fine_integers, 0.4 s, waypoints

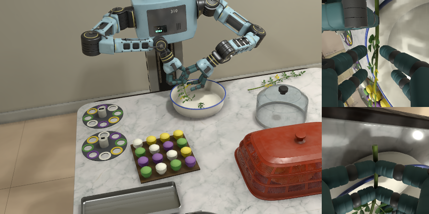R 386 0 815, 20 37 -91, -19 92 33, 0, tips 19 -6 109, 19 6 109, -19 6 109, -19 -6 109. L 452 16 856, 1 -80 -60, 20 59 -78, 14, tips 19 13 132, 19 -18 132, -19 -18 132, -19 30 131. Base. Camera 1951 -304 1786, -82 10 -57, 18 98 -9
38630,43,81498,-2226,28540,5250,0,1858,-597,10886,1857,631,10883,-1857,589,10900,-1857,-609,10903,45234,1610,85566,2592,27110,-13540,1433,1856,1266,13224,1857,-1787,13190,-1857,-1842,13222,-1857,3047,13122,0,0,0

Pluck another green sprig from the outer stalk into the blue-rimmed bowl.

38611,54,81297,-2219,28569,5247,29,1858,8,10481,1857,-562,9790,-1857,-387,10250,-1857,297,10262,45288,1517,85471,2589,27115,-13541,0,1856,850,13129,1857,-724,13034,-1857,-983,13098,-1857,3271,13124,1,7,0
